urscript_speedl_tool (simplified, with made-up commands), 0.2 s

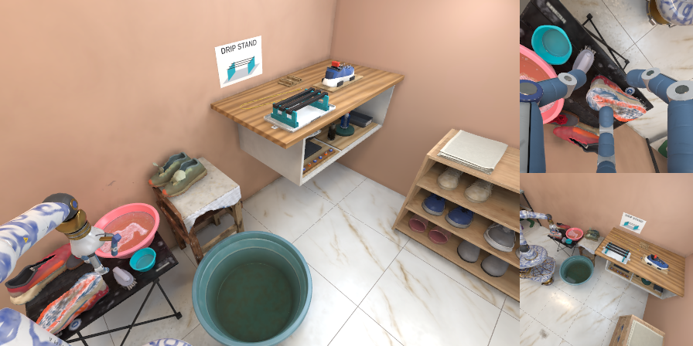R -528 703 428, 1 100 0, -51 0 -86, 49, tips 0 -33 146, 28 16 146, -28 16 147. Base. Camera 1409, -3 64 77, 100 5 0

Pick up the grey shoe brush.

speedl(in_tool([-0.169, -0.034, 0.152, 0.00, -0.01, 0.04]), a=5)
rq_move(167)
set_thumb([0.000, 0.000, 0.000])
set_index([0.000, 0.000, 0.000])
set_middle([0.000, 0.000, 0.000])
set_base([0.000, 0.000, 0.00])
